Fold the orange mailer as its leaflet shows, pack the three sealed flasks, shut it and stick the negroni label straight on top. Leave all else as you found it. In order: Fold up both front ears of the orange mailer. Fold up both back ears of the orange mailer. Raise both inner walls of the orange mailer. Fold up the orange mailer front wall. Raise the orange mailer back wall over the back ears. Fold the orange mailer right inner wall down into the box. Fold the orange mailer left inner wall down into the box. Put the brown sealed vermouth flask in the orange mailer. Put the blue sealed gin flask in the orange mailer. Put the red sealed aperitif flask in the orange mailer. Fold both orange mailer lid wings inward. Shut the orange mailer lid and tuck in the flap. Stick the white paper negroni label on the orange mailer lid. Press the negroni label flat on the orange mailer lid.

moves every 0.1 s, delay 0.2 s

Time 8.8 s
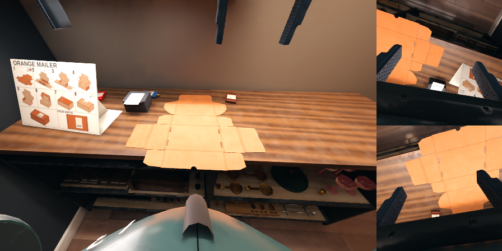C541 R528511321500600499400500505110e578473267 L445503297506600504401506492110e392481248 E503542

L479501506504483490500e483515483
L477503507503482488500e482518483
L475505508503480487500e481521483
L475506509502479485500e480524483
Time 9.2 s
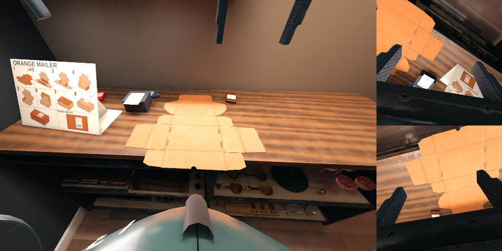C541 R528511321500600499400500505110e578473267 L436504300518598512407521468110e384487241 E503542

L476508509502480484500e480527485
L476511510500480483500e480530487
L477514511498479481500e481533490
L480517512496479480500e483535493
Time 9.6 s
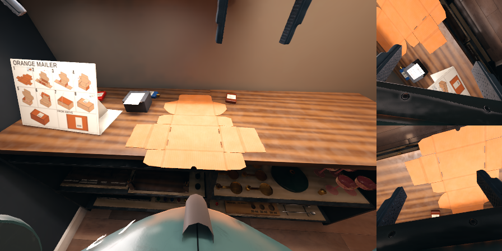C541 R528511321500600499400500505110e578473267 L424508304537590524433544440110e375499234 E503542

L484520513494479480500e485536497
L488522514491479481500e486537501
L492525514487479481500e489534506
L497528514484480482500e491534510
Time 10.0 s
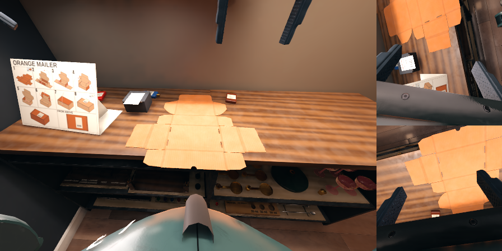C541 R528511321500600499400500505110e578473267 L417515309552579531466553422110e368515233 E503542

L503529515481481483500e493533515
L509530515479482484500e495530519
L516530515478484486500e497528522
L522528515477485488500e500525526
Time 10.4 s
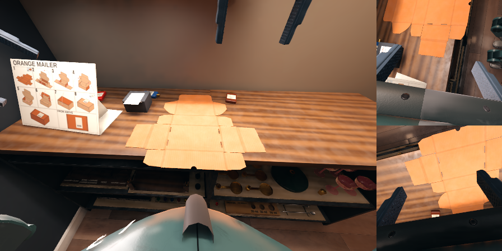C541 R528511321500600499400500505110e578473267 L417528315564571529505534406110e365530239 E503542

Re499499500 L528527514476487490500e502522530
L532525513477488493500e504518531
L537523512477489496500e506512535
L539522509477490498500e508505535
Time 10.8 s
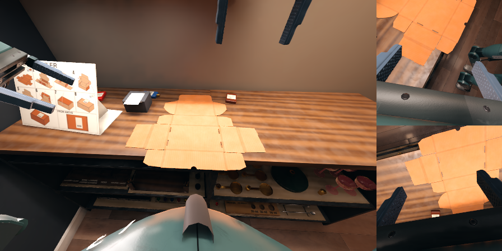C541 R528511321500600499400500505110e578473267 L428540322570568519528498404110e366540251 E503542

L540519507478490501500e509500533
L539518504480490504500e512498534
L537517502482490506500e512493532
Re500500500 L534517500483489508500e514489529
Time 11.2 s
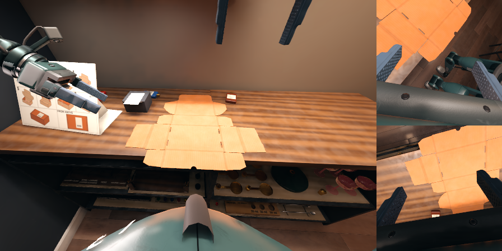C541 R528511321500600499400500505110e578473267 L445549325569572506543467416110e371540267 E503542

L530516499485488510500e515485526
L525516498486488512500e515482524
L519516497488487513500e515482521
L514516498490485513500e514482517
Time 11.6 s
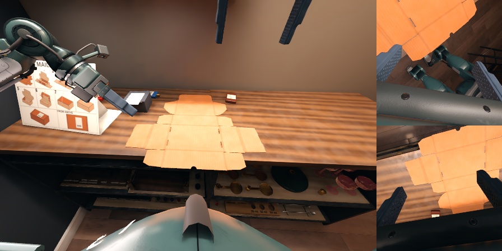C541 R528511321500600499400500505110e578473267 L460557325557582498561456434110e377534279 E503542

L508515499491484514500e513481514
L503514499493484514500e513481512
L499513500494485514500e511482509
L495511501495485513500e508485506
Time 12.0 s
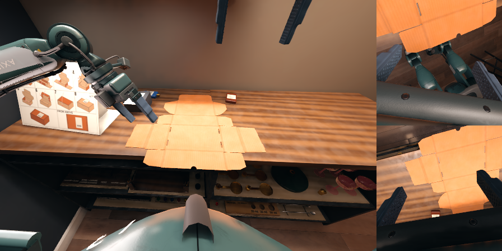C541 R528511321500600499400500505110e578473267 L465563325540592496582463457110e383526285 E503542

L494508501497486511500e507487504
L494507501498487510500e507486503
L493506501499489509500e506488502
L494504502500491507500e506490502
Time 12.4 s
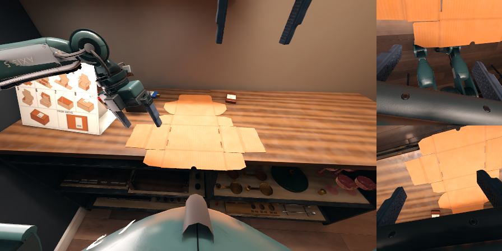C541 R528511321500600499400500505110e578473267 L463568325523597497595477479110e387519288 E503542

L494503502500492506500e504492501
L496502501500494504500
L497501501500496503500
hold
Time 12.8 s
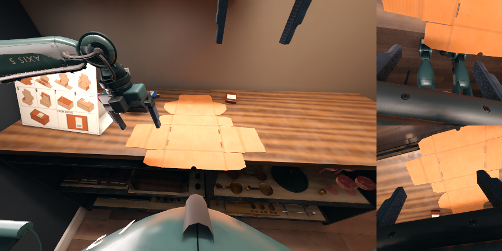C541 R528511321500600499400500505110e578473267 L460569326512599499599488493110e388516288 E503542

L500500500
hold
hold
R505520500500520501460e512505502 L500519500500500500460
R509540500500541501460e524512505 L500537500500500500460
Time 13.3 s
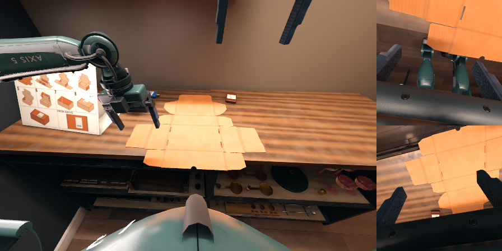C541 R528511321500600499400500505110e578473267 L460570326510599500599490495110e389516288 E503542

R511547501499548502460e528516507 L500544500499500500460
R511546501499548502460e525516507 L500543500
R511546500499548501460e521515505 L500543500
R510546500499549501466e519515505 L501539500501500500460
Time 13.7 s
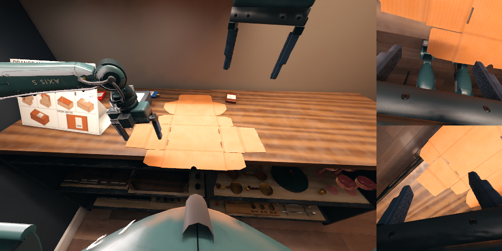C541 R533532321497600499431499572073e589479270 L460590326510599499599490495099e388522291 E503542

R510546500499549502500e518515505 L500524500501500499460
R511546500499548502500e516515505 L500508500500500499460
R511545500498548502500e517519508 L500500500500500500468
R511545500498548502500e517522510
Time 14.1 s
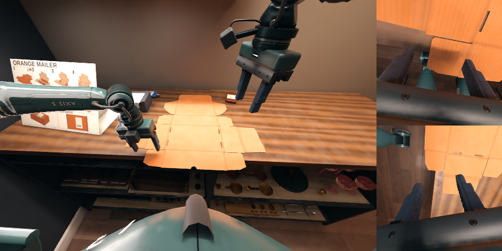C541 R538553321495600500497500600044e596486272 L460599326511599499599489495063e389527292 E503542

R511546501497548502500e516524510
R510546500497549502500e516528510
R510546500497549502500e517531510
R511545500497548502500e517533509
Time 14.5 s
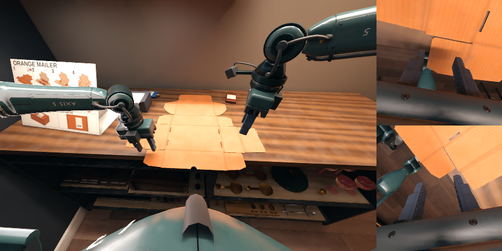C541 R542571321493600500558504582044e604497277 L460598326511599499599489495044e389527292 E503542

R511545500496548502500e515533508
R510544500496547502500e512529506
R508537500497539501500e510526504
R506527500498529501500e506520503
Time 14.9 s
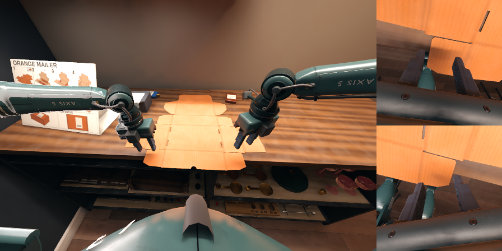C541 R546591321490600500597510523044e610511280 L460598326511599499599489495044e389527292 E503542

R504514500499516501500e504509500
R502504500e501503500
R500500500
hold
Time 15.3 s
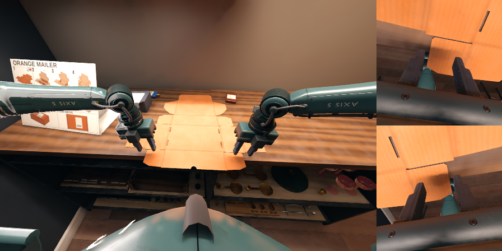C541 R548598321489599501599511495044e612516281 L460598326511599499599489495044e389527292 E503542

R500500500 L500501500
R501501497 L499503498
R502503495 L498507497
R500509496 L499512498
R498516499e499510505 L501516500
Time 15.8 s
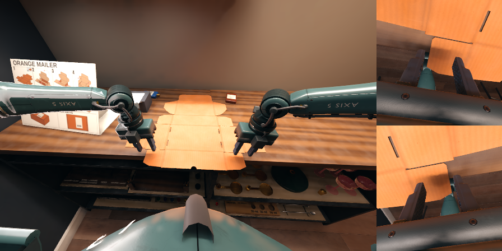C541 R548599320489599501599511496044e613516280 L459599325511599499599489495044e388527292 E503542

R497516500e499514506 L503515500
R496511501e498511506 L505511500
R494505501e496505506 L507506500
R492502501e495502506 L509503499
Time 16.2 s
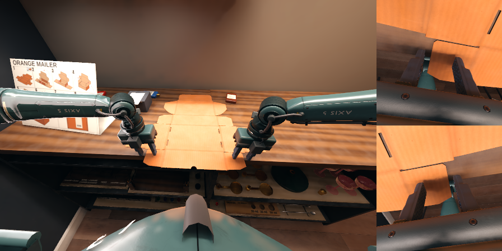C541 R548604320490599500599511496044e612521282 L460605325510599499599489495044e390529293 E503542

R493500501 L510503499
R495500500 L509502499
R495499500
R495498500 L507500500
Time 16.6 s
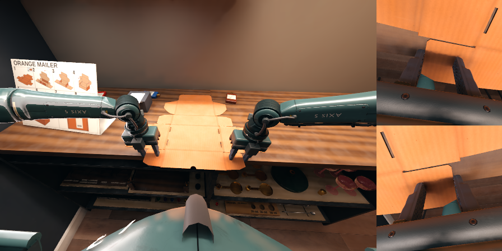C541 R545605320490600501599510495045e611521284 L462606325508600500600492495046e392529295 E503542

R495495500500500503500 L507497500500500496500
R495491500500500504500 L507493499500500495500
R493487500500500505500 L507487499500500494500
R491483500500499507500 L509483499500500493500
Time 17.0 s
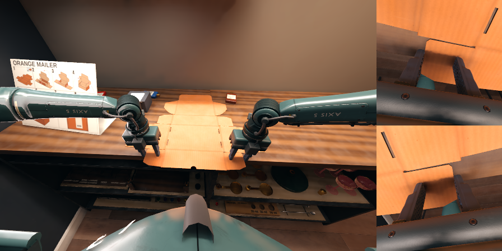C541 R546604320490600500599510495046e611521283 L462605325509600499599491495046e391529295 E503542

R488480500501499509500 L512480499500501491500
R485479500501500511500 L515478499499501488500
R481480501501500513500 L520478499499500487500
R477482501500499514500 L523481499499500486500
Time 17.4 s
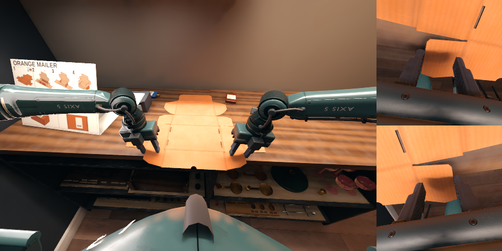C541 R544596320483599501598517495046e614520280 L464598325517599499598483495046e388528292 E503542

R474485501500499515500 L526485499499500485500e498501498
R473489501501500516500 L527489499499500484500
R473495501501500516500 L528495498499500484500
R473500501500500515500 L528501498499500485500
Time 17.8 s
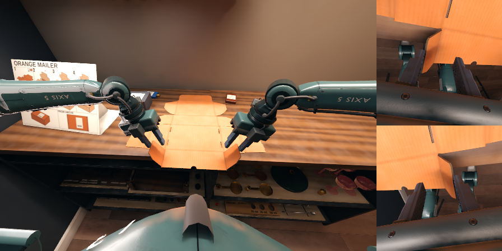C541 R535587321465594502594535496044e616521279 L472588325535594498594465496045e388528291 E503542

R476507502 L525508499499501490500
R480512501e489501513 L520513499
R489512501499499501500e493499508 L511512500
Re498499502
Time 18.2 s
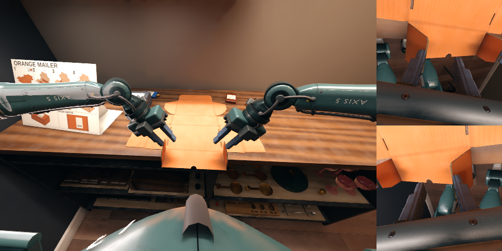C541 R523587321451587502587549495044e614523282 L484589324549587497587451495044e390531293 E503542

R500498499501500501500
hold
hold
R494508501 L506508500
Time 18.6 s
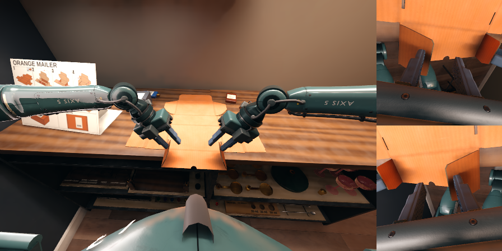C541 R522588321450587502587550496044e613523282 L485589324550587497587450495044e390531294 E503542

R489516501 L511516499
R489519501 L511519500
R491518501 L509518500
R494515500 L506515500
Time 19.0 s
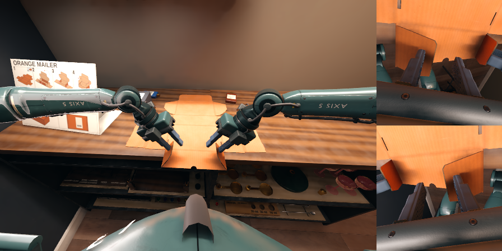C541 R519593321450587502587550496044e610524285 L489594323550587497586450495044e393533297 E503542

R496512500 L504512500
R498509500 L502509500
R499504500500500499500 L501505500500499501500
R501492502499500493500 L500492502500499507500
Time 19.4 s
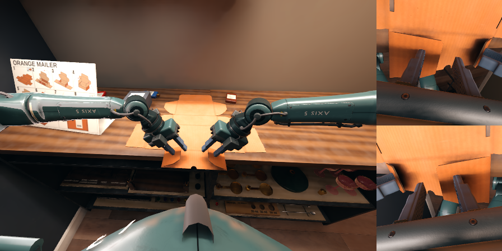C541 R517598321450587502587550496044e608527288 L491599324550587497586450495044e395535298 E503542

R502480505499500486500 L499480504501500514500e520473511
R503474508500500483500 L498474507501501517500e525468512
R505474511499501482500 L496475511501500518500e525471510
R511477521499501484500 L491478522501500516500e525478509
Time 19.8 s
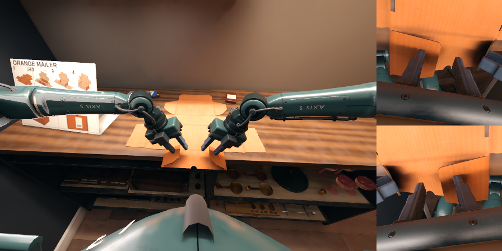C541 R517593323463593502593537496044e602518291 L490594325537593498593463495044e402526302 E503542

R518483532499500486500 L486483533500500514500e520485507
R524493539499500489500 L481493541500500510500e515494506
R527502540500500493500 L478503543501500506500
R528510539 L477511543501500503500
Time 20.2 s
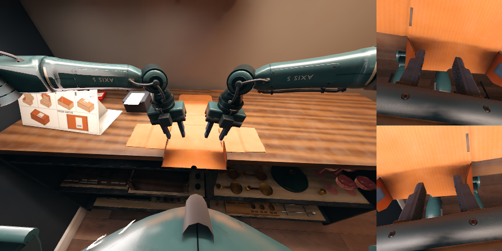C541 R523584334485599500599515495044e593512294 L486585336515599499599485495044e411520305 E503542

R529515538500500499500 L476515541
R529518537500500499500 L476517540
R529518537 L475518540
R529518537 L475519540
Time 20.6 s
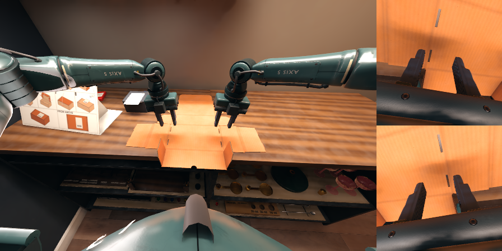C541 R536589351489599500599511495044e592519297 L475590355511599499599489495044e412525307 E503542

R528517535 L476518538
R523515529 L481515532
R517511521 L486511524
R508505511 L492506512
